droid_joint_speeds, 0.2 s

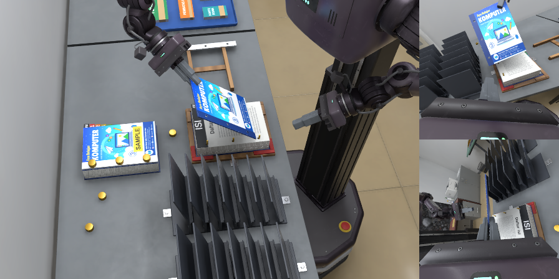R joints 69 72 -97 104 -50 46 -100, 355 -174 242, -25 83 -50, 59 -28 -76, 3. L joints -55 44 -51 130 37 2 150, 183 55 173, 75 -43 -51, -63 -69 -36, 0. Torso joints 878. Base. Camera 852 582 1252, -34 -47 -82, -81 58 0

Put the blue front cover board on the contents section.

[-0.24, -0.40, -0.17, -0.73, -0.11, 0.63, -0.02, 1.00, 0.00, 0.00, 0.00, 0.00, 0.00, 0.01, 0.00, 1.00, 0.000, 0.000, 0.000, 0.00]
